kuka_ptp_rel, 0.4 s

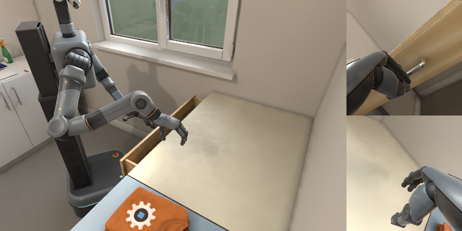R joints -30 43 35 126 38 -71 26, 383 -579 274, 8 -5 -100, 86 -50 10, 68, tips 17 4 124, 27 89 125, 6 89 125, -16 89 121. L joints 18 16 -75 75 -81 -25 114, 412 -186 40, 42 -42 -81, -57 57 -59, 0, tips 17 -40 123, 24 -51 124, 6 -48 123, -13 -51 121. Torso joints 604. Base. Camera 122 -1280 911, 29 77 -57, 93 -36 -2

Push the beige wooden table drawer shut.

R: PTP_REL {A1 -0.01, A2 -0.01, A3 0.00, A4 0.05, A5 -0.02, A6 -0.03, A7 0.03}
L: PTP_REL {A1 6.46, A2 -7.91, A3 -0.02, A4 -11.72, A5 -3.93, A6 1.33, A7 8.06}
L: GRIP(0.2)
